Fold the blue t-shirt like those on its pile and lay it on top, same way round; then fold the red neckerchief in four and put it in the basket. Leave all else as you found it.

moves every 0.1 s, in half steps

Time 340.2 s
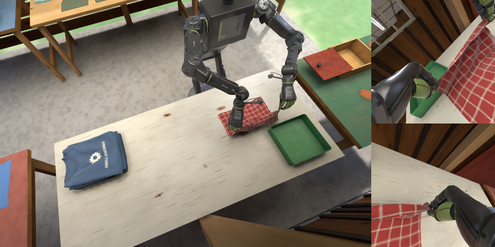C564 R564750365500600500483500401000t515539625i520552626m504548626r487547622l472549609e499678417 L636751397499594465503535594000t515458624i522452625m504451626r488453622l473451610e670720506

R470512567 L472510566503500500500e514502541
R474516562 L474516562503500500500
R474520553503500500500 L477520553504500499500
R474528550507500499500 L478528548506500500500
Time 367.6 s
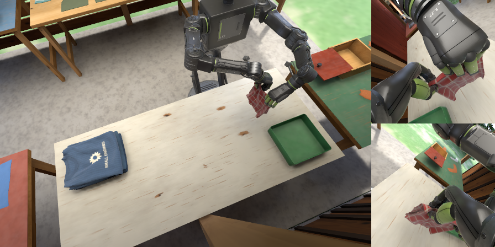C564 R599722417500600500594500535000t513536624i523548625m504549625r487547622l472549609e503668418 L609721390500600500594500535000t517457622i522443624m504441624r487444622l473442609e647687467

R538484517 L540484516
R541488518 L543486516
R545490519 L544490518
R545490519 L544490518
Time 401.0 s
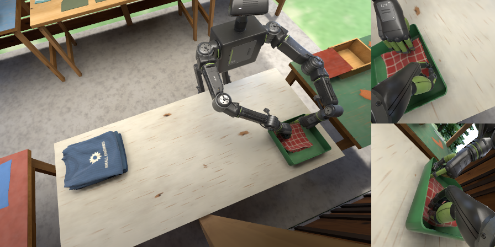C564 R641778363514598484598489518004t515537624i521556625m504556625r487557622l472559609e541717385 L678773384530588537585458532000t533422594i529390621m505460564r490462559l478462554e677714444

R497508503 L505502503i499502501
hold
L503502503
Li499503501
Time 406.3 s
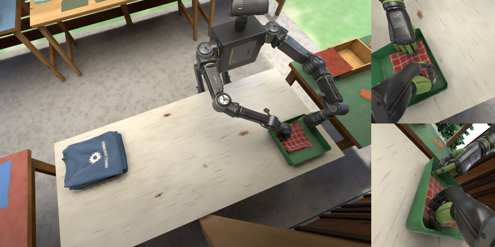C564 R641778363514598484598489518004t515537624i521557625m504556625r487557622l472559609e541717385 L679766383530588537585457532000t533422594i529390622m505460564r490462559l478462554e677712443

L494536505e500512503
Ri499500500 L495528504e499512498
L497516503
Rt501498501
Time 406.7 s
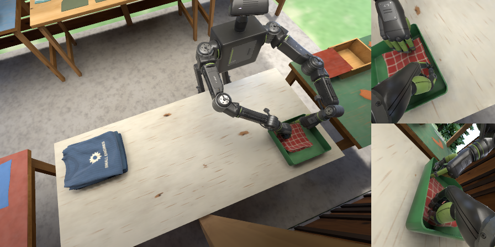C564 R641778363514598484598489518004t515537624i521557625m504556625r487557622l472559609e541717385 L678772383530588537585457532000t533422594i529390622m505460564r490462559l478462554e677714443

L498502501
hold
hold
Ri501499500 L498504501500502500500
L500508503
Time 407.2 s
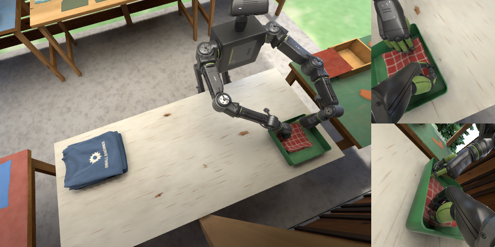C564 R641778363514598484598489518004t515537624i521556625m504556625r487557622l472559609e541717385 L678773383530588537585458531000t533422594i529391622m505460564r490462559l478462554e676714443

L500508503
L501508504500500500500i499499499
hold
L500506503
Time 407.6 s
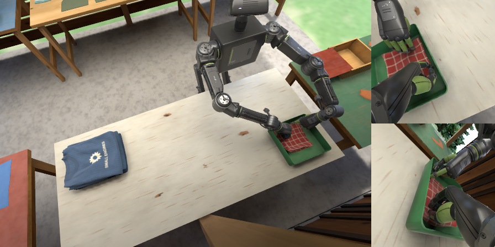C564 R641778363514598484598489518004t515537624i521556625m504556625r487557622l472559609e541717385 L678773383529588536586459531000t533422594i529391621m505460564r490462559l478462554e677714443

Rt502497501
Ri500501500
L500504503
hold
Ri499500501
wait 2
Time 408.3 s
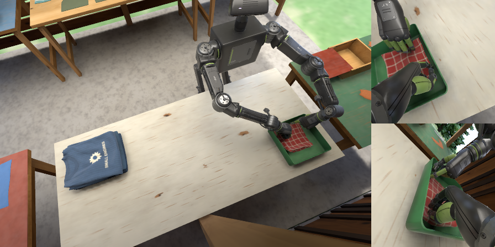C564 R641778363514598484598489518004t515537624i520556626m504556625r487557622l472559609e541717385 L678773383530588536586459531000t533422594i529390621m505460564r490462559l478462554e677714443

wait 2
Ri500501499 L503504503
Ri501501499 L505504503
L507504505
L507502505i499500501
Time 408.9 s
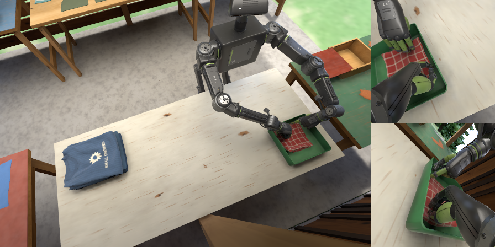C564 R641778363514598484598489518004t515537624i521557625m504556625r487557622l472559609e541717385 L679773384529588536586459531000t533422594i529389620m505460564r490462559l478462554e677714443

L510502505i499501501
L510502505
Ri500499500 L510504505i499503501
Rt501497501 L508502504i499503501
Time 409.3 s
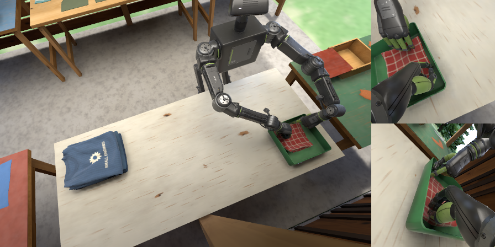C564 R641778363514598484598489518005t515537624i521557625m504556625r487557622l472559609e541717385 L681773384530588536586459531000t533422594i529388621m505460564r490462559l478462554e677714444

L508502506
L508502506i499504502
Ri499499500 L510504505i500504502
L508502504
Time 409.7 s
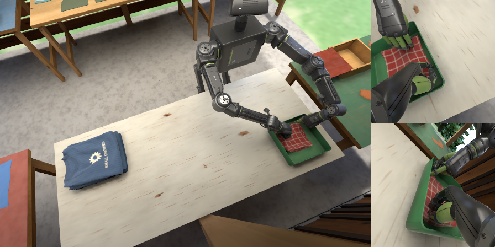C564 R641778363514598484598489518005t515537624i521557625m504556625r487557622l472559609e541717385 L682773385530588536586459531000t533422594i529388621m505460564r490462559l478462554e677714444

L508502504i499505502
L510502505i499505501
Ri500499500 L508502506
L507502505
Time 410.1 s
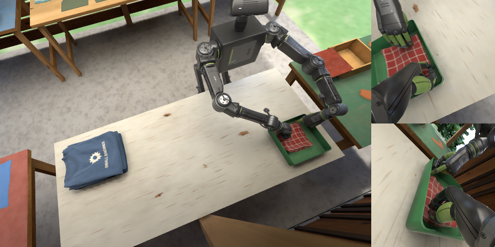C564 R641778363514598484598489518004t515537624i520556625m504556625r487557622l472559609e541717385 L684773386530588537585458531000t533422594i528392622m505460564r490462559l478462554e678714444

L504502502500500500500
L500502500
hold
Li500499500
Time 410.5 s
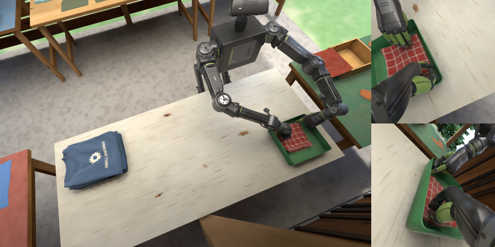C564 R641778363514598484598489518004t515537624i520556626m504556625r487557622l472559609e541717385 L685773386529588537585459531000t533422594i528394622m505460564r490462559l478462554e678714444

L498500501
L498490501i500498499
L501478502i500497499
L500466500
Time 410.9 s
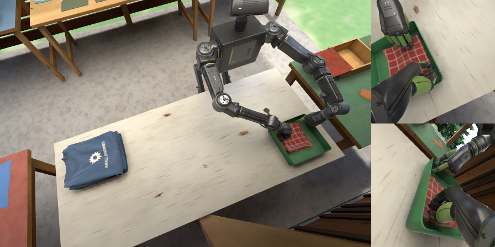C564 R641778363514598484598489518004t515537624i520556626m504556625r487557622l472559609e541717385 L685770386530588537585458531000t533422594i528391621m505460564r490462559l478462554e678713445

L500462500
L500460497
L500460494
L501460489
